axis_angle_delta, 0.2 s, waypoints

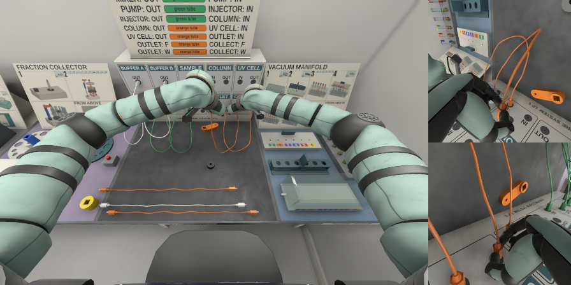R 687 -108 947, 79 -28 -55, 0 89 -46, 3, tips 16 27 91, 16 49 91, 6 38 53. L 567 10 1031, 71 30 -64, -1 91 41, 4, tips 15 -27 91, 15 -48 92, 5 -38 52. Base. Head 0 46. Camera 124 0 1391, 62 0 -78, 0 -100 0

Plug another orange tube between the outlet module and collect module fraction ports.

right position: 0.3 0.0 0.1; rotation: 0.00 -0.89 0.46 8.8; gripper: 0.0; thumb: 0.1 1.5 -0.9; index: 0.2 -1.4 -0.9; middle: 0.0 0.0 0.0
left position: 0.1 0.0 0.0; gripper: 0.0; thumb: 0.0 -0.7 -0.4; index: 0.1 0.7 -0.4; middle: 0.0 0.0 0.0
base: 0.0 0.0 0.0
